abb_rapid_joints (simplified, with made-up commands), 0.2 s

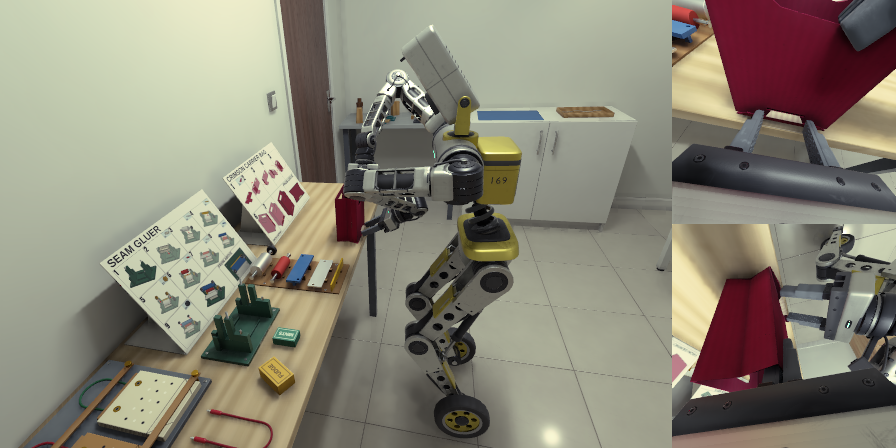R joints 133 36 -140 126 -55 27 150, 356 -64 138, 5 50 -86, -100 8 -1, 1. L joints 84 -12 -130 119 -156 108 141, 338 -37 27, 87 -6 -49, -7 -100 0, 56. Torso joints 367. Base. Camera 194 1159 707, 19 -86 -48, -98 -17 -7
T_ROB_R: MoveAbsJ [132.6,35.9,-140.0,126.1,-54.6,26.6,150.3], v10, fine, tool0;
T_ROB_R: g_MoveTo 1.2;
T_ROB_L: MoveAbsJ [84.5,-11.8,-129.9,119.5,-155.7,107.6,140.9], v10, fine, tool0;
T_ROB_L: g_MoveTo 55.6;
Set_torso [367.0];
Set_base [0.0,0.0,0.0];

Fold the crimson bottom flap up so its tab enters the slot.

T_ROB_R: MoveAbsJ [132.0,36.0,-139.3,125.7,-53.6,27.9,149.8], v20, fine, tool0;
T_ROB_R: g_MoveTo 0.4;
T_ROB_L: MoveAbsJ [84.7,-11.2,-130.1,118.9,-155.9,106.1,140.5], v20, fine, tool0;
T_ROB_L: g_MoveTo 55.5;
